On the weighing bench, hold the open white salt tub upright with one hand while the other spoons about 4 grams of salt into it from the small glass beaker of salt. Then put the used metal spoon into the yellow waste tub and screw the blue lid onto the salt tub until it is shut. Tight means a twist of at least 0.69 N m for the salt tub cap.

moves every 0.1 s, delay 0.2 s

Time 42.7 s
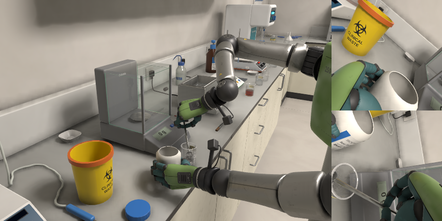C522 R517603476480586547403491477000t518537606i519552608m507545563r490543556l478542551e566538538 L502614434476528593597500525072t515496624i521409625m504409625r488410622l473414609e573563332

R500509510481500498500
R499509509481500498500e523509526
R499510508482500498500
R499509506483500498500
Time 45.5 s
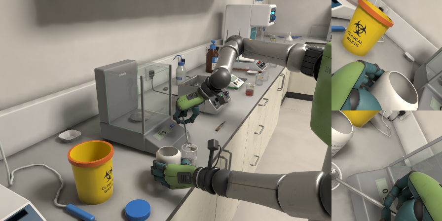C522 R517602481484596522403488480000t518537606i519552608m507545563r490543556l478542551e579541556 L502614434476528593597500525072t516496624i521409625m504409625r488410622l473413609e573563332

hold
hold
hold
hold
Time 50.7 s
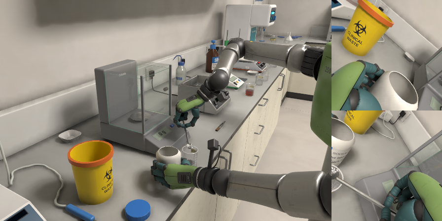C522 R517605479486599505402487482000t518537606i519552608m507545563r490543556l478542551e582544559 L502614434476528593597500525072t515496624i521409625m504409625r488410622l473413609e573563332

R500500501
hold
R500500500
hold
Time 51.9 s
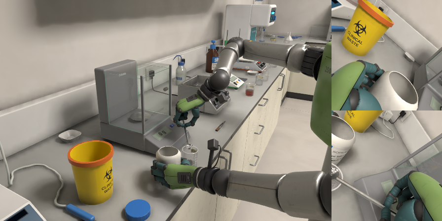C522 R517605479485598511403488481000t518537606i519552608m507545563r490543556l478542551e580543557 L502614434476528593597500525072t515496624i521409625m504409625r488410622l473413609e573563332

R500499500502500500500t501515491
R500499500
hold
hold
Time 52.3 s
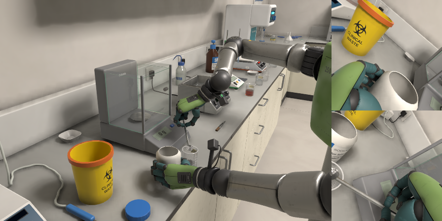C522 R517604478485597517403488481000t518537606i519552608m507545563r490543556l478542551e578542555 L502614434476528593597500525072t515496624i521409625m504409625r488410622l473413609e573563332

R500499499501500500500
R500498499503500500500
R500498498505500501500
R500498498505500501500
R501498498504500501500
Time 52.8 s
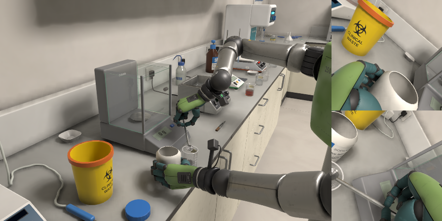C522 R517604478485597520403489480000t518537606i519552608m507545563r490543556l478542551e577542554 L502614434476528593597500525072t515496624i521409625m504409625r488410622l473413609e573563332

R500498499504500500500
R500499499
hold
hold
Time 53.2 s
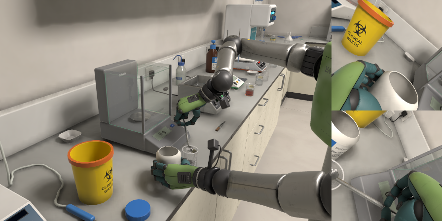C522 R517603478484595526403489479000t518537606i519552608m507545563r490543556l478542551e575541551 L502614434476528593597500525072t515496624i521409625m504409625r488410622l473413609e573563332

hold
hold
hold
hold
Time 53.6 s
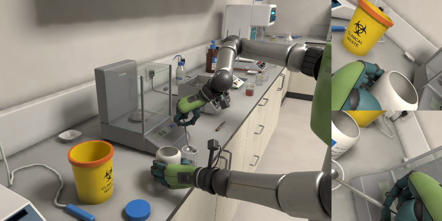C522 R517603478484595526403489479000t518537606i519552608m507545563r490543556l478542551e574541551 L502614434476528593597500525072t515496624i521409625m504409625r488410622l473413609e573563332

hold
hold
hold
hold
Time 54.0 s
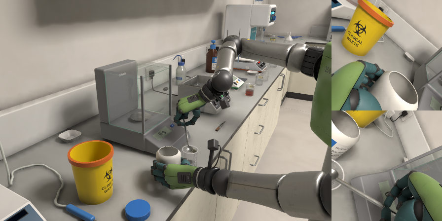C522 R517603478484595526403489479000t518537606i519552608m507545563r490543556l478542551e574541551 L502614434476528593597500525072t515496624i521409625m504409625r488410622l473413609e573563332

R500497499503500501500
R500494497506500501500
R501491494510500501500
R501489492514500502500e484485476
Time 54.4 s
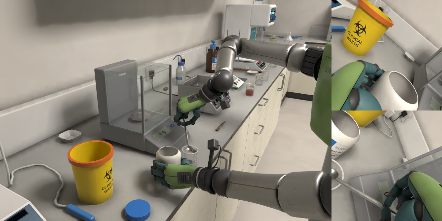C522 R517602478483595527403489479000t518537606i519552608m507545563r490543556l478542551e574540550 L502614434476528593597500525072t515496624i521409625m504409625r488410622l473413609e573563332

R501487490516500502500
R500486488517500502500
R500488487518500502500
R501489486518500502500
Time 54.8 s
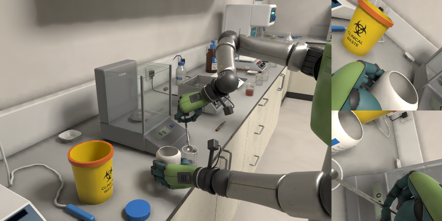C522 R518597475481587545403491477000t518537606i519552608m507545563r490543556l478542551e568535541 L502614434476528593597500525072t515496624i521409625m504409625r488410622l473413609e573563332

R501490486518500502500
R501492486517500502500e488489462
R501496486517500503500e489491460
R502500485518499503500
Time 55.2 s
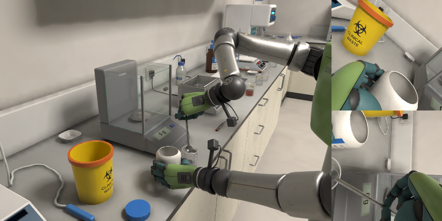C522 R518591469478569569403494475000t518537606i519552608m507545563r490543556l478542551e561530525 L502614434476528593597500525072t515496624i521409625m504409625r488410622l473413609e573563332

R502505485518499502500
R502508485518500502500
R502509486516500502500
R502511488513500502500
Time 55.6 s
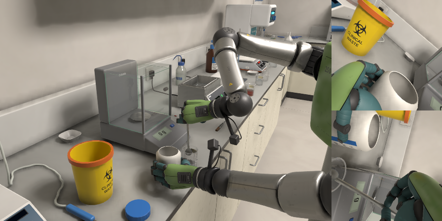C522 R518591464476550583404497473000t518537606i519552608m507545563r490543556l478542551e557529507 L502614434476528593597500525072t515496624i521409625m504409625r488410622l473413609e573563332

R501512492509500501500
R500513496
R500512500498500500500
R500509502493500499500
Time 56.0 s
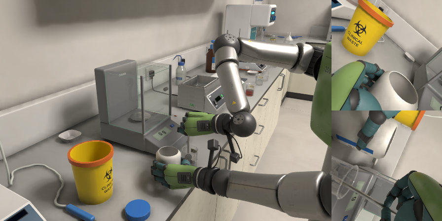C522 R519595459475531592404500473000t518537606i519552608m507545563r490543556l478542551e555533494 L502614434476528593597500525072t515496624i521409625m504409625r488410622l473413609e573563332

R500507504489500498500e500500517
R500505505486500498500e501498522
R499505506485500498500
R500505505485500498500
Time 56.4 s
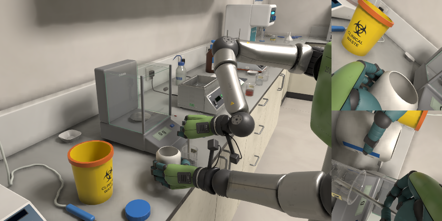C522 R519600460476542587404499474000t518537606i519552608m507545563r490543556l478542551e555535497 L502614434476528593597500525072t515496624i521409625m504409625r488410622l473413609e573563332

R500504506485500499500
R499502507486500499500
R499500508487500498500
R499498510487500498500
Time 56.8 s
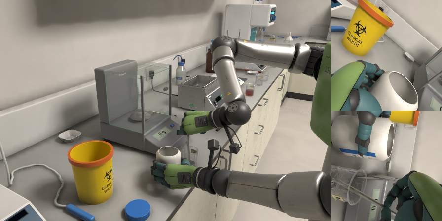C522 R519602462477561575404495474000t518537606i519552608m507545563r490543556l478542551e555536508 L502614434476528593597500525072t515496624i521409625m504409625r488410622l473413609e573563332

R499497512486500498500e510497532
R499498513484500498500
R499501513484500498500
R498503514483501498500
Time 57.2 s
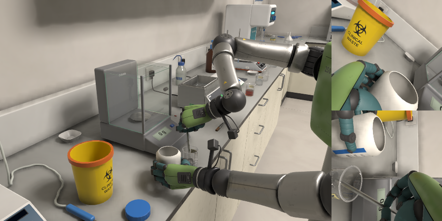C522 R518602466479576561403493475000t518537606i519552608m507545563r490543556l478542551e559536521 L502614434476528593597500525072t515496624i521409625m504409625r488410622l473413609e573563332

R498504513482501498500
R499506511483500498500
R499508510483500498500
R500509509482500497500e520509530
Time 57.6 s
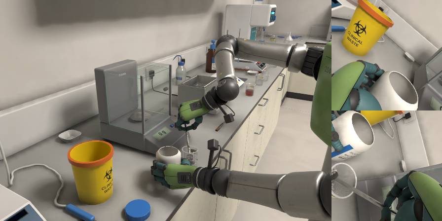C522 R518604471482590539403490478000t518537606i519552608m507545563r490543556l478542551e565539537 L502614434476528593597500525072t515496624i521409625m504409625r488410622l473413609e573563332

R500509508482500497500
R500509507482500498500
R500508506483500498500
R500506505485500498500
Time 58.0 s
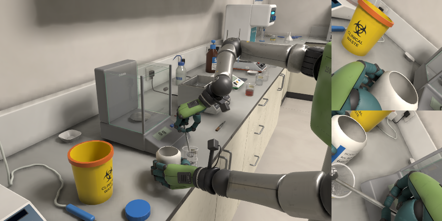C522 R518608474486598514403488481000t518537606i519552608m507545563r490543556l478542551e574543551 L502614434476528593597500525072t515496624i521409625m504409625r488410622l473413609e573563332

R499503505488500499500
R499499505491500499500
R499496504495500499500
R500497503497500500500
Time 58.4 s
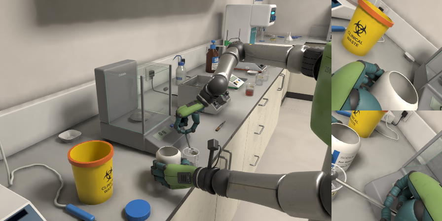C522 R518610475488599493402487483000t518537606i519552608m507545563r490543556l478542551e582548559 L502614434476528593597500525072t515496624i521409625m504409625r488410622l473413609e573563332

R500498501
hold
hold
hold
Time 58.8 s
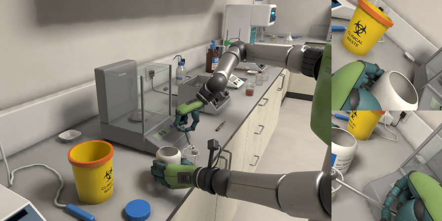C522 R517609476488599489402487484000t518537606i519552608m507545563r490543556l478542551e585548561 L502614434476528593597500525072t515496624i521409625m504409625r488410622l473414609e573563332

hold
hold
hold
hold
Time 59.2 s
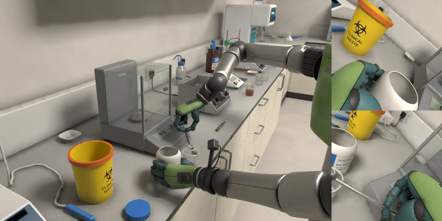C522 R517609476488599489402487484000t518537606i519552608m507545563r490543556l478542551e585548561 L502614434476528593597500525072t515496624i521409625m504409625r488410622l473413609e573563332

hold
R498498498
R495496496499500500500
R491492494498501500500
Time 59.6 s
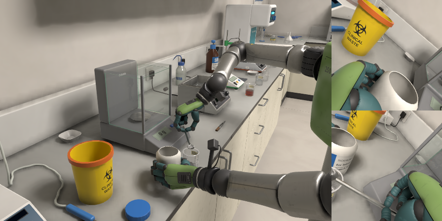C522 R517609476488599489402487484000t518537606i519552608m507545563r490543556l478542551e585548561 L502614434476528593597500525072t515496624i521409625m504409625r488410622l473413609e573563332

R489490492498501500500e492493493
R487490489499502500500
R485491488500505500500
R483493486501509500500
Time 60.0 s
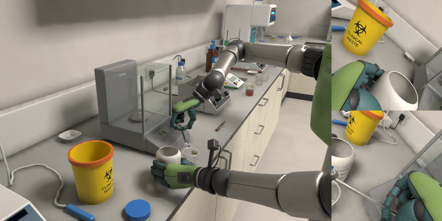C522 R513605473488598487402486485000t518537606i519552608m507545563r490543556l478542551e582547559 L502614434476528593597500525072t515496624i521409625m504409625r488410622l473413609e573563332

R483496485502511500500
R485496485504510502500
R489495488507508504500
R493493492510504507500
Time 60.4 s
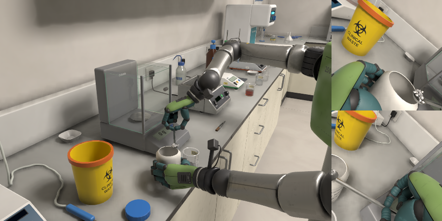C522 R507603467487599490401487496000t518537606i519552608m507545563r490543556l478542551e574546551 L502614434476528593597500525072t515496624i521409625m504409625r488410622l473413609e573563332

R497492496512500508500e490490484
R500492497514498509500
R500491496514497509500
R500492495514497509500
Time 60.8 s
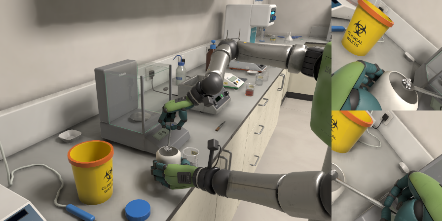C522 R503600464476597507403476500000t518537606i519552608m507545563r490543556l478542551e568543542 L502614434476528593597500525072t515496624i521409625m504409625r488410622l473413609e573563332

R500492495514497509500
R500492494515496508500
R499492494515495507500e493489484
R499491493514494507500e494488484
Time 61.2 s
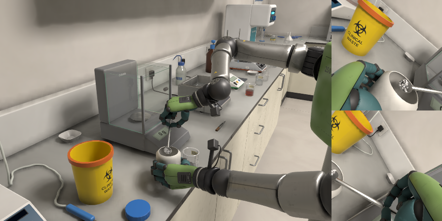C522 R503596463463589526407464489000t518537606i519552608m507545563r490543556l478542551e564540536 L502614434476528593597500525072t515496624i521409625m504409625r488410622l473414609e573563332

R499492492514494507500e495490485
R499492491514494506500e495491484
R499493491514494506500e495491484
R499493491514494507500
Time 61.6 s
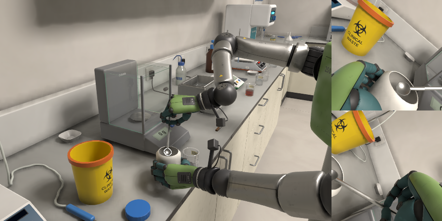C522 R502592461452579539412459474000t518537606i519552608m507545563r490543556l478542551e561536529 L502614434476528593597500525072t515496624i521409625m504409625r488410622l473413609e573563332

R500493490514494507500
R501495490513494506500
R501495490512494506500
R500496493510496504500
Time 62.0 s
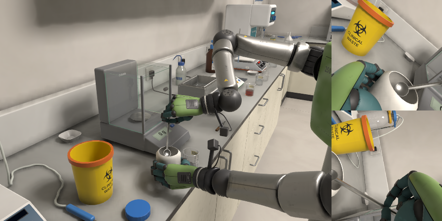C522 R501588456439562550421458456000t518537606i519552608m507545563r490543556l478542551e559532522 L502614434476528593597500525072t515496624i521409625m504409625r488410622l473413609e573563332

R500498495506497502500
R500500497503499501500
R501500499
R501500500500500500500
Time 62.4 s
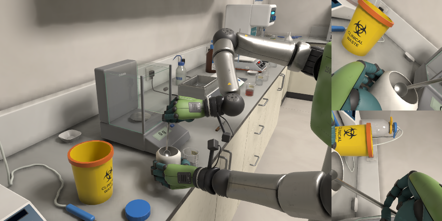C522 R501586454433552554426460446000t518537606i519552608m507545563r490543556l478542551e558530517 L502614434476528593597500525072t515496624i521409625m504409625r488410622l473413609e573563332

hold
R500499500
R499495500e501494499
R499489499e502490500
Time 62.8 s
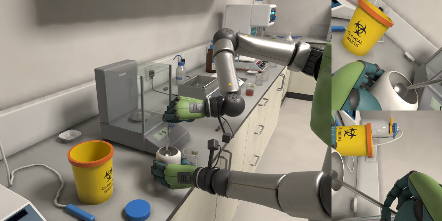C522 R501586453433551554426460446000t518537606i519552608m507545563r490543556l478542551e558530516 L502614434476528593597500525072t515496624i521409625m504409625r488410622l473413609e573563332

R496482497501499500500e503487501
R491476495503498499500
R481475491506495498500
R471477485508492498500
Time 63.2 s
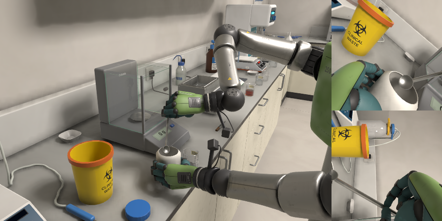C522 R500580453433551554426461445000t518537606i519552608m507545563r490543556l478542551e559526516 L502614434476528593597500525072t515496624i521409625m504409625r488410622l473413609e573563332

R464479481510490498500e501485487
R461482479512489498500e501486483
R460483478512488498500e499492483
R459484477512488497500e496505486
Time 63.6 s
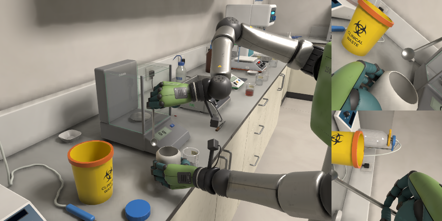C522 R487570446428545553432472432000t518537606i519552608m507545563r490543556l478542551e560520513 L502614434476528593597500525072t515496624i521409625m504409625r488410622l473413609e573563332

R458486476512488497500
R457490475512488498500
R455493474512488498500
R455495474512488498500
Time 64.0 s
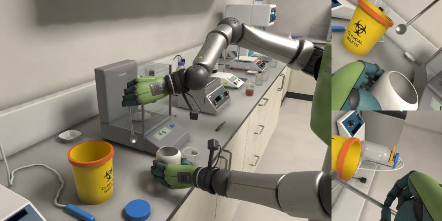C522 R468563435421539548444489418000t518537606i519552608m507545563r490543556l478542551e559520505 L502614434476528593597500525072t515496624i521409625m504409625r488410622l473413609e573563332

R458498475511488498500e495521462
R464502477510490498500e495531464
R474511484507492499500e496533471
R485521490504495500500e497531482
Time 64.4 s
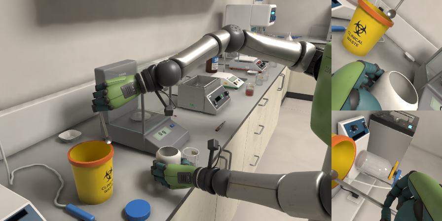C522 R451561425416535541457504410000t518537606i519552608m507545563r490543556l478542551e557525489 L502614434476528593597500525072t515496624i521409625m504409625r488410622l473413609e573563332

R493528496502498500500e497530492
R498531498e497530499
R500532500e498530502
R500532501e499530502
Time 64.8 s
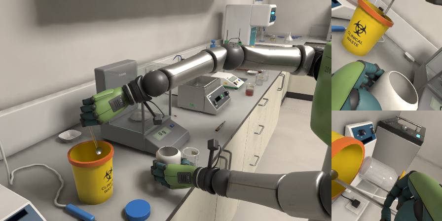C522 R443568420413533537464511407000t518537606i519552608m507545563r490543556l478542551e555538480 L502614434476528593597500525072t515496624i521409625m504409625r488410622l473414609e573563332

R500531500e501528500
R500528500e502525499
R501520500
R501514500
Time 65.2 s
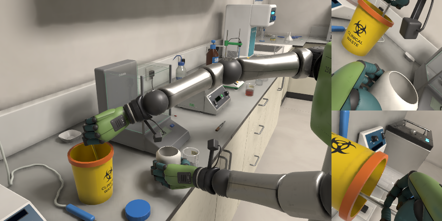C522 R443584420413533537464511407000t518537606i519552608m507545563r490543556l478542551e555551480 L502614434476528593597500525072t515496624i521409625m504409625r488410622l473413609e573563332

R500506500
R500502500
hold
hold
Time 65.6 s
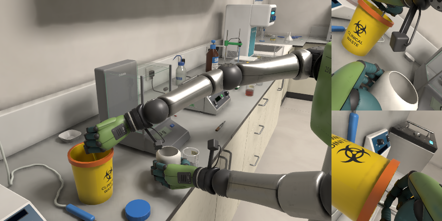C522 R443589420413533537464511407000t518537606i519552608m507545563r490543556l478542551e556556480 L502614434476528593597500525072t515496624i521409625m504409625r488410622l473413609e573563332

Rt500512493i502489492
Rt500504498i501496498
Rt500499500i499500500
Rt500498500i499501500
Rt500498500i499502500
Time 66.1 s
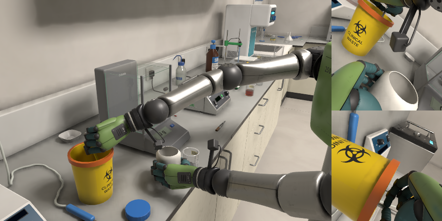C522 R443589420413533537464511407000t517537606i520552608m507545563r490543556l478542551e556556480 L502614434476528593597500525072t515496624i521409625m504409625r488410622l473413609e573563332

Rt500497500i500503500
Rt500494501i499508499m500499503r500499502l500499502
Rt500491501i499511499m500499507r500499504l501498503
Rt500494501m500498507l501498506
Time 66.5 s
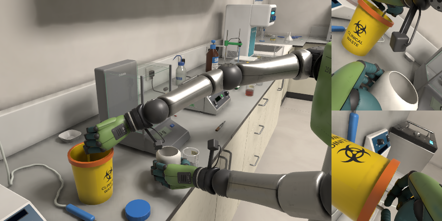C522 R443589420413533537464511407001t517534606i519555609m507545563r490543556l478542551e556556480 L502614434476528593597500525072t515496624i521409625m504409625r488410622l473413609e573563332

Rt500499499m499500506r500499506
Rm499500505l500500503
Rr500499504l500500502
Rr500500502l500500502
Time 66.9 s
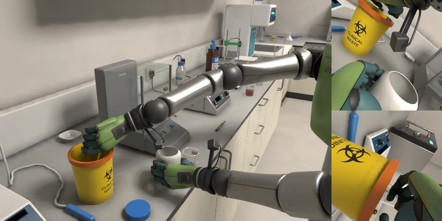C522 R443589420413533537464511407012t517528607i518565608m506543571r490541562l479539557e556556480 L502614434476528593597500525072t515496624i521409625m504409625r488410622l473413609e573563332

Rr500500502
Lt499470497
hold
hold
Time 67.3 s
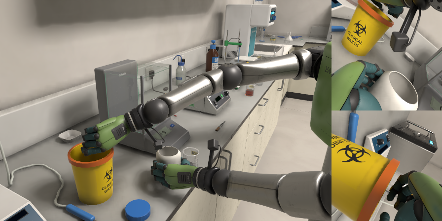C522 R443589420413533537464511407011t517528606i518566608m506543574r490541565l478539559e556556480 L502614434476528593597500525072t515496624i521409625m504409625r488410622l473413609e573563332

R500495500
R501489500
R505481500499500499500
R510476498498501498500
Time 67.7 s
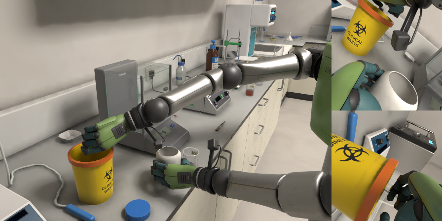C522 R443588420413533537464511407011t517528606i518566608m506543574r490541566l478539559e556556480 L502614434476528593597500525072t514496624i521409625m504409625r488410622l473413609e573563332

R513478496496503495500
R516484492493505493500
R516491490490507491500
R514496490489509489500 Lt501470497i499519500
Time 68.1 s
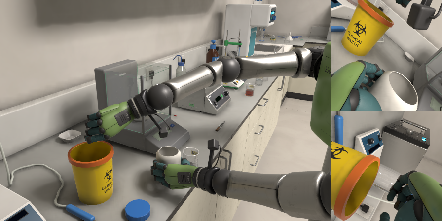C522 R447579419415537538463510408011t517528606i518566608m506543574r490541566l478539559e555551484 L502614434476528593597500525072t514496624i521409625m504409625r488410622l473414609e573563332

R513498488489509488500
R514498488489508488500
R514498489488509488500
R513498489488509488500t500497500i500503500
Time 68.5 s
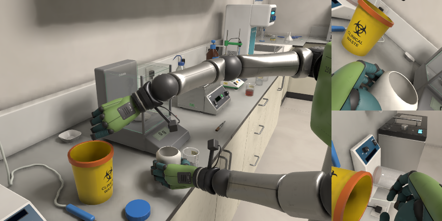C522 R455577414429558540452501412011t517528606i518566608m506543574r490541566l478539559e555548481 L502614434476528593597500525072t514496624i521409626m504409625r488410622l473413609e573563332

R513499489489508489500t499496500i499504500
R513500490489508489500t499497500i499502500e502493491
R513504490489509489500t499493501i499506500e502491492
R513508490489509489500t500497500i500503500e502493493
